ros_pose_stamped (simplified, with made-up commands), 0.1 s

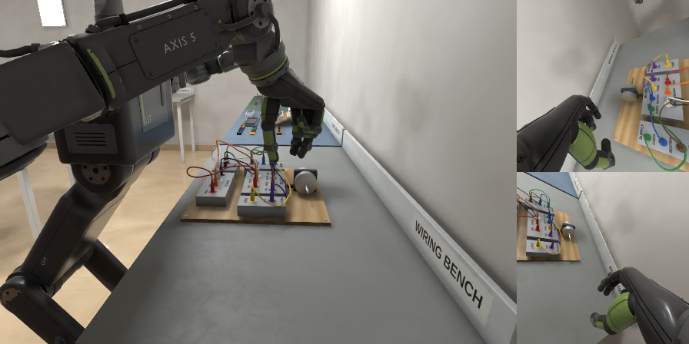R 412 -241 266, 0 0 -100, 70 72 0, 40, tips 15 19 124, 24 75 125, 6 74 125, -10 40 66, -21 39 60. L 412 441 264, 1 -1 -100, -69 72 -1, 24, tips 16 -20 106, 17 -75 108, 6 -44 74, -10 -40 66, -21 -39 59. Base. Camera 400 -747 407, -7 94 -33, 100 7 0
right_pose: {position: {x: 0.4117, y: -0.2405, z: 0.2658}, orientation: {x: 0.376, y: 0.927, z: 0.000, w: 0.001}}
right_gripper: {position: 0.0403}
right_thumb: {thumb_x: 0.0152, thumb_y: 0.0192, thumb_z: 0.1245}
right_index: {index_x: 0.0237, index_y: 0.0745, index_z: 0.1253}
right_middle: {middle_x: 0.0064, middle_y: 0.0744, middle_z: 0.1255}
right_ring: {ring_x: -0.0096, ring_y: 0.0403, ring_z: 0.0663}
right_little: {little_x: -0.0214, little_y: 0.0390, little_z: 0.0596}
left_pose: {position: {x: 0.4124, y: 0.4413, z: 0.2641}, orientation: {x: -0.372, y: 0.928, z: -0.006, w: 0.002}}
left_gripper: {position: 0.0243}
left_thumb: {thumb_x: 0.0160, thumb_y: -0.0198, thumb_z: 0.1064}
left_index: {index_x: 0.0165, index_y: -0.0745, index_z: 0.1077}
left_middle: {middle_x: 0.0061, middle_y: -0.0437, middle_z: 0.0741}
left_ring: {ring_x: -0.0101, ring_y: -0.0402, ring_z: 0.0661}
left_little: {little_x: -0.0211, little_y: -0.0394, little_z: 0.0590}
base: {forward: 0.0000, left: 0.0000, turn_left: 0.000}

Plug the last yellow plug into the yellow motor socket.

finished: true
